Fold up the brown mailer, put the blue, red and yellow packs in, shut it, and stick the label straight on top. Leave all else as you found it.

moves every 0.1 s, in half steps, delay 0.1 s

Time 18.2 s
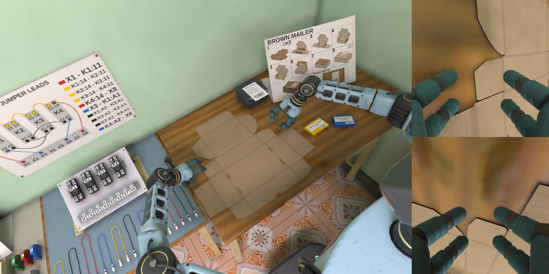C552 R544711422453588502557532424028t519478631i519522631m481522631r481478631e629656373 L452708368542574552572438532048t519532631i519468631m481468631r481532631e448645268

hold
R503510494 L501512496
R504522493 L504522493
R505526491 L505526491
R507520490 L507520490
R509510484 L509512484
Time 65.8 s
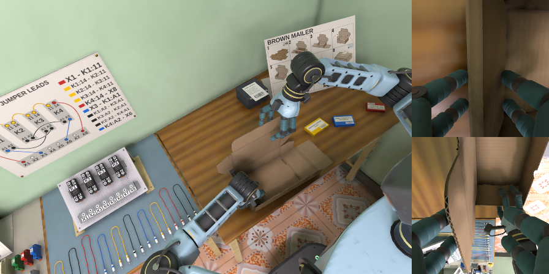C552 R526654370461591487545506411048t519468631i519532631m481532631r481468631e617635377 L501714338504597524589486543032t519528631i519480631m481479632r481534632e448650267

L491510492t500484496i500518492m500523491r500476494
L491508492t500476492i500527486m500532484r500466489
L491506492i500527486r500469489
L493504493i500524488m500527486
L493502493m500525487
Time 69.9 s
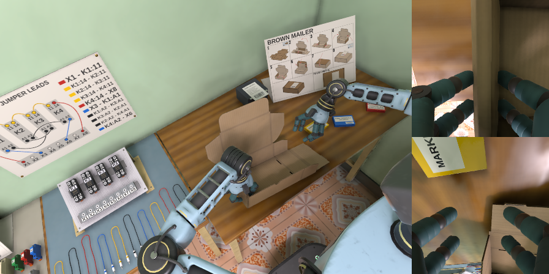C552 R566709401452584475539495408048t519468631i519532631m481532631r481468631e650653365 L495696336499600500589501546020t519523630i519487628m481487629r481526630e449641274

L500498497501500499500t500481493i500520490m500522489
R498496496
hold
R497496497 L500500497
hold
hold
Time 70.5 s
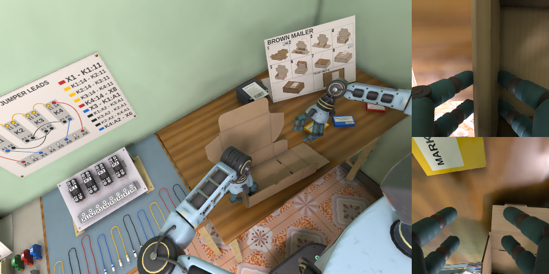C552 R565709401452584475539495408048t519468631i519532631m481532631r481468631e650653365 L495696335500600500589500546020t519523630i519487629m481487629r481526630e449641274

R500500497
hold
L500502497
L500506497
L500514497
L500518497
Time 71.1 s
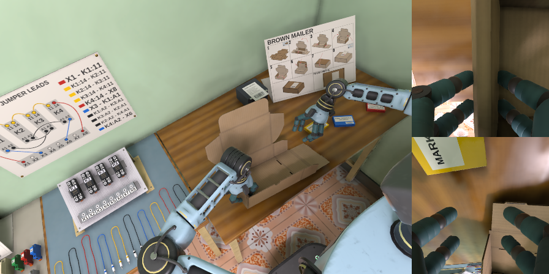C552 R565709401452584475539495408048t519468631i519532631m481532631r481468631e650653365 L495697335500600500589500546020t519523630i519487629m481487629r481526630e449642274

L499520499
L499522499i500520491r500471488
L500520497
L500520497
L501514499
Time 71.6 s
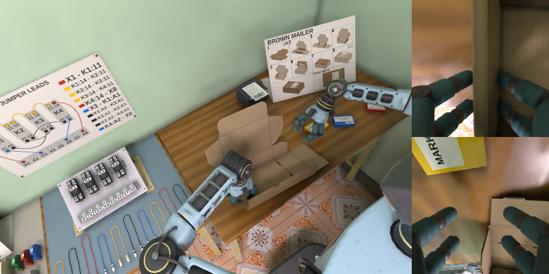C552 R565709401452584475539495408048t519468631i519532631m481532631r481468631e650653365 L495702335500600500589500546020t519523630i519487629m481487629r481525630e449643274

hold
hold
L500500497
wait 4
L497498497
hold
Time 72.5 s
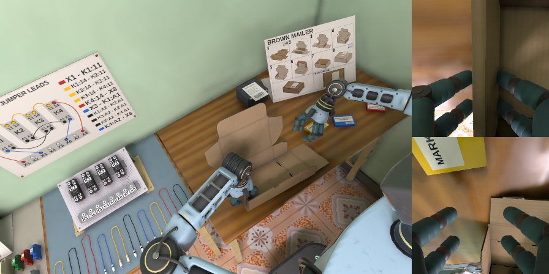C552 R565709401452584475539495408048t519468631i519532631m481532631r481468631e650653365 L495703335500600500589500546020t519522629i519486629m481487630r481525630e449644274

hold
L500498497500500500500
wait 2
L500502497
L500506497
hold
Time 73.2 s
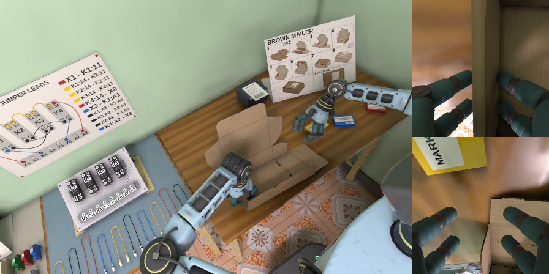C552 R565709401452584475539495408048t519468631i519532631m481532631r481468631e650653365 L494703335500600500589500546020t519522629i519486629m481487630r481525630e449644273

L500504497
L500502497
L500502497
hold
hold
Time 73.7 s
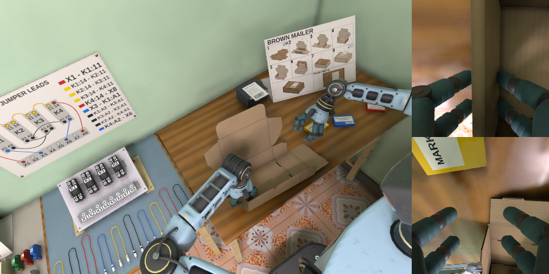C552 R565709401452584475539495408048t519468631i519532631m481532631r481468631e650653365 L494704335500600500589500546020t519522629i519486629m481486630r481525630e449645273

hold
L500488497
L498476496
L493462490500498500500
L488462484
L489478485t500482493m500522490r500472488
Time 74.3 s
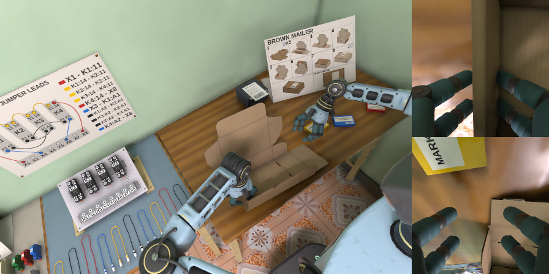C552 R565709401452584475539495408048t519468631i519532631m481532631r481468631e650653365 L494701335500600500589500546020t519522629i519486629m481486630r481525630e449644273

L494500489
L497514494
L500520497
L501520499
L501516499
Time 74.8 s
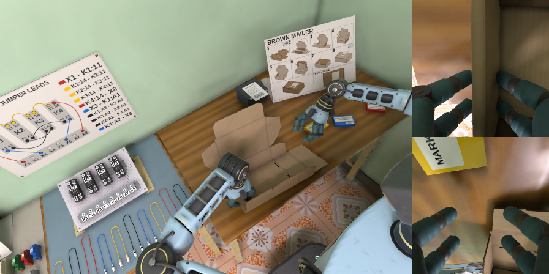C552 R565709401452584475539495408048t519468631i519532631m481532631r481468631e650653365 L492701333500600500588500547020t519522629i519486630m481486630r481525630e448643271

L499510499
hold
L500502497
hold
hold
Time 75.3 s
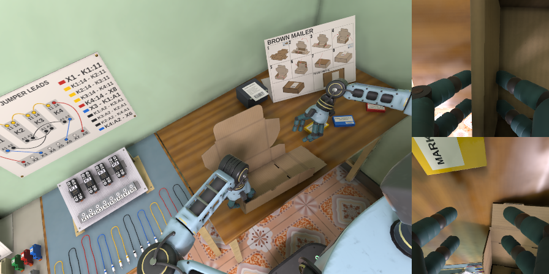C552 R565709401452584475539495408048t519468631i519532631m481532631r481468631e650653365 L492703333500600500588500547020t519522629i519486630m481486630r481525630e448644271

hold
L500502497
L500504497
L500506497
hold
Lt500482493i500522489m500524489
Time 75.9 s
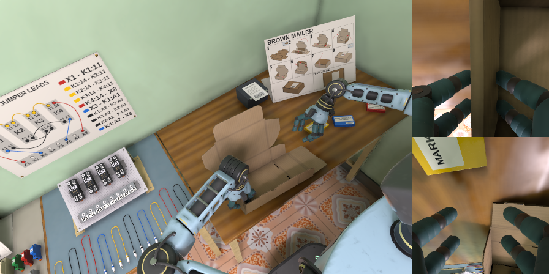C552 R565709401452584475539495408048t519468631i519532631m481532631r481468631e650653365 L492704333500600500588500547020t519522629i519486630m481486630r481525630e448644271

L500500500
hold
hold
hold
R495468487501498499500 L506502497504500501500
R489438471503498494500 L508508497507498501500
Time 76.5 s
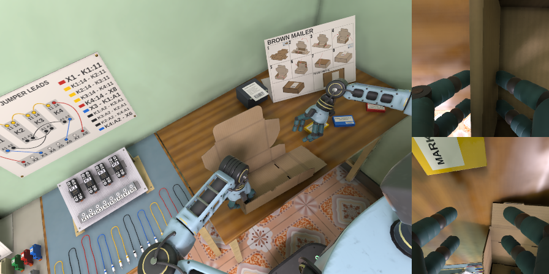C552 R565709401452584475539495408048t519468631i519532631m481532631r481468631e650653365 L492705333500600500588500547020t519522629i519486630m481486630r481524630e449645271

R476410443508496488500 L514512497511498502500
R465404417511496483500 L517516496514496502500
R453422389515494475500 L520516496517498502500
R443446369516492471500e459484527 L521518498517498502500
R439468357518492468500 L521518498517498502500
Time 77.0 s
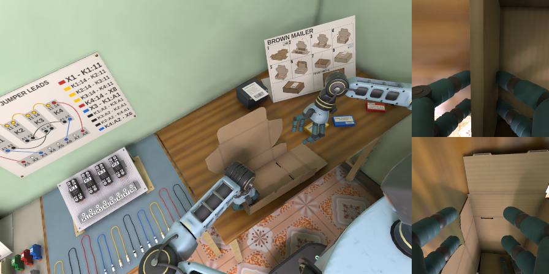C552 R559692386462591480542497409048t519468631i519532631m481532631r481468631e650648366 L496708333498600509588498548020t519522629i519486630m481486630r481524630e448646270

R437480353518492468500 L521518498514496502500
R437492353518492468500 L518520498514496502500
R437506355518490468500 L517522496513498501500
R442522365516490471500 L513520498510500501500
R448532379516492474500 L508516497
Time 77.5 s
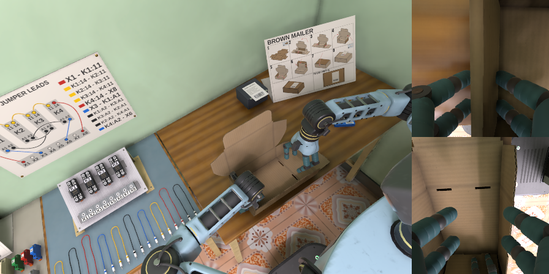C552 R546690356486599492547500412048t519468631i519532631m481532631r481468631e631649374 L500712334495598518587495550020t519522629i519486630m481486630r481524630e449649269

R460532401512494478500 L504514498
R470528423509496484500 L503510497
R484518453505498491500
hold
hold
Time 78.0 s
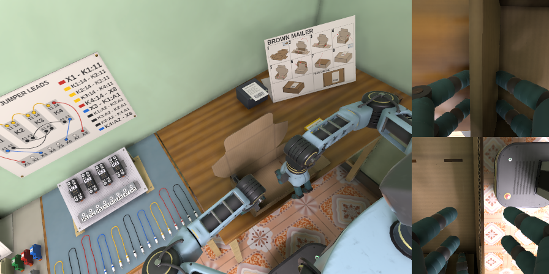C552 R539696338500600500550500413048t519468631i519532631m481532631r481468631e605652375 L500715333495598520587494549020t519522629i519486630m481486630r481524630e449650269

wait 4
R503500500
hold
hold
hold
R500512500501500501500t500505500i500495500m500495500r500505500 L501502501t500487495i500517493m500519492r500479492
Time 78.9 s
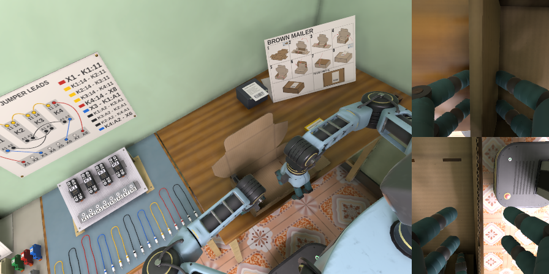C552 R539696338500600500550500413048t519468631i519532631m481532631r481468631e605652375 L500715333495598520587494549020t519521629i519486630m481486630r481524630e449650269

R500526500506500503500 L502500504501500499500t500495499i500506498m500506498r500493498
R499542501509500505500t500505500i500495500m500495500r500505500 Lt500501500i500499500m500499500r500501500
R497546503510500507500t500505500i500495500m500495500r500505500 L502502507501502496500t500502500i500499500m500499500r500502500
R497542503509500505500t500505500i500495500m500495500r500506500 L500502508
R500530503507500504500t500505500i500495500m500495500r500506500 L500502508
